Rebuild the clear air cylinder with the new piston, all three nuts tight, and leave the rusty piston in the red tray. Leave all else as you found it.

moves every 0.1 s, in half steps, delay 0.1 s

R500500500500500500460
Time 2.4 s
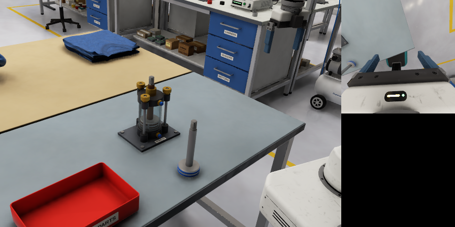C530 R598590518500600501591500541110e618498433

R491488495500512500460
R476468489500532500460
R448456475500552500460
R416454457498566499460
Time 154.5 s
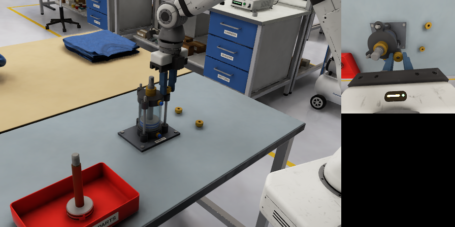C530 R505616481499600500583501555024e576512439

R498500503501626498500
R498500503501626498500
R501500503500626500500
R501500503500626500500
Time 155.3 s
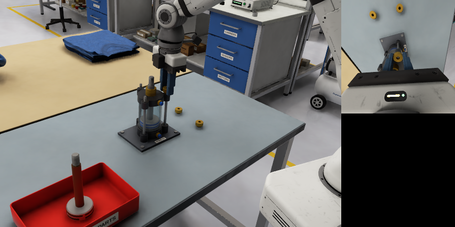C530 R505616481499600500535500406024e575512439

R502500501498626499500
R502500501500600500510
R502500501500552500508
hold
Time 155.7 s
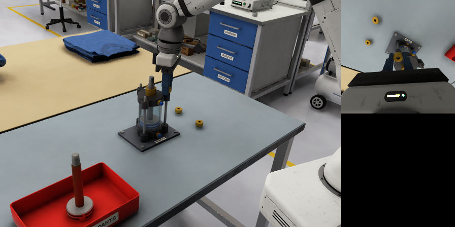C530 R505616481499600500469500405030e575512439

hold
R500500500500472500500
R500500500500426500500
R500500500500390500500
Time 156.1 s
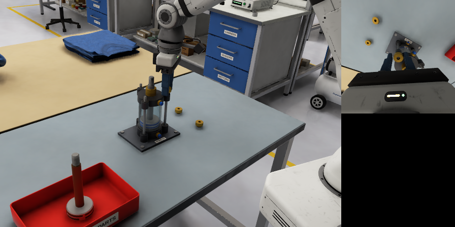C530 R505616481499600500491500400032e575512439

R500500500500376500500
R500498500500374500500
R500498500500374500500
R500500500500374500500
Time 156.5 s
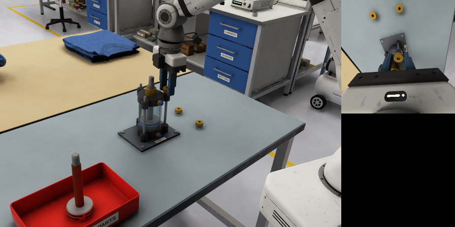C530 R505616481499600500572500430032e575513439

R501500498500374500500
R501500498500374500500
R500498500500374500500
R500500500500374500500
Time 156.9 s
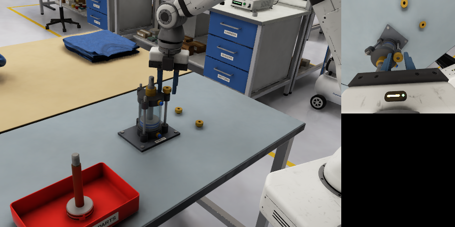C530 R505616481499600500599500513032e575512439

R500500500500374500500
R500500500500374500500
R500500500500374500500
R500500500500374500500
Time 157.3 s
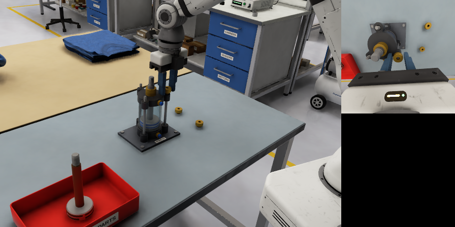C530 R505616481499600500542500591032e575513439

R500500500500374500500
R500498500500374500500
R500500500500374500500
R500500500500374500500
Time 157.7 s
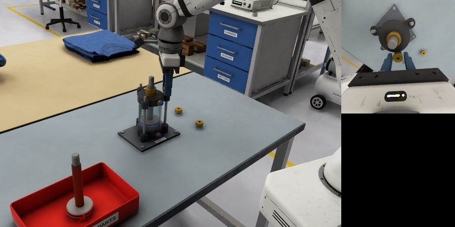C530 R505616481499600500465500594032e575513439

R500500500500374500500
R500498500500374500500
R501500498500374500500
R501500498500374500500
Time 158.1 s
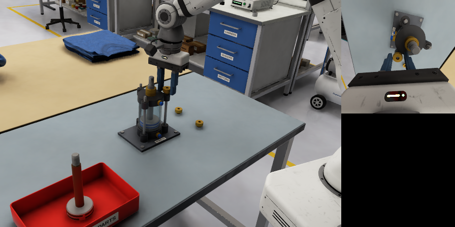C530 R505616481500600500405500531032e575513439

R502500501500374500500
R502498501499400502500
R500500500499448502500
hold
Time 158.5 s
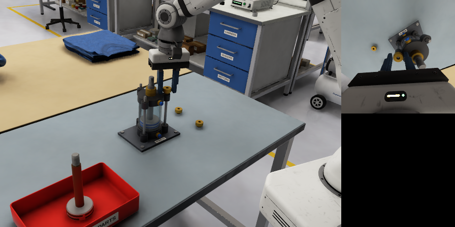C530 R505616481499600500406499465032e575513439

R500500500
hold
R500498500500500500468
hold
R500500500501528498500
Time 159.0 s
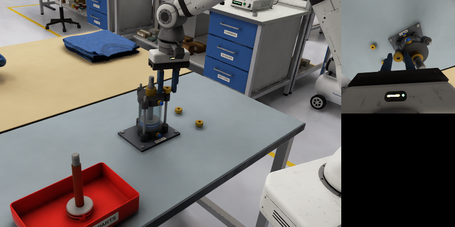C530 R505616481499600500407499464028e575513439

R500500500501576498500
R500500500500612500500
R500500500500624500500
R500500500501626498500
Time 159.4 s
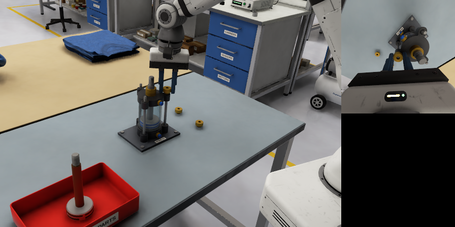C530 R505616481500600500402500520025e575513439

R500500500501626498500
R498500499500626500500
R498500499500626500500
R498500499500626500500
